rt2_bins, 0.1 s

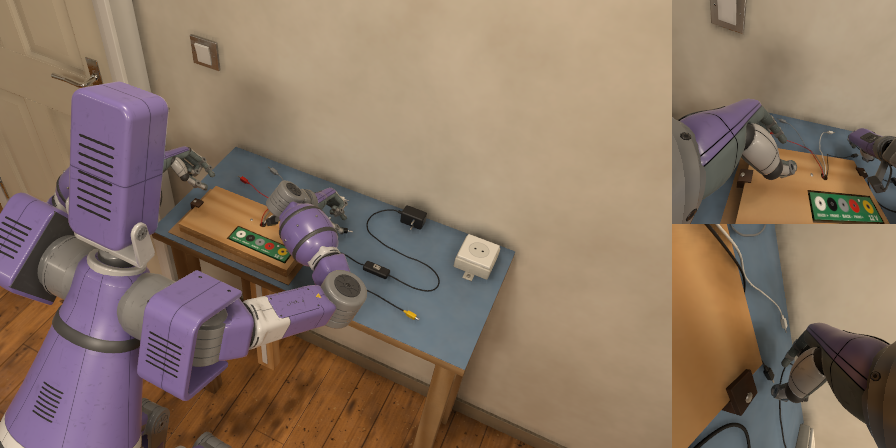R 642 -187 33, 21 -64 -74, 95 31 0, 20, tips 15 23 125, 15 71 125, 6 44 74, -10 40 66. L 511 126 146, 21 -74 -64, -96 -27 0, 19, tips 15 -23 124, 15 -70 126, 6 -44 74, -10 -41 66. Base. Camera -382 -677 1202, 62 31 -72, 47 -88 3

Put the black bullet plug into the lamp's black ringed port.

0 128 128 126 128 128 128 211 128 130 128 128 126 128 128 128 128 128 128 128 128 128 128 128 128 128 204 128 128 128 128 128 128 128 128 128 128 128 128 128 128 128
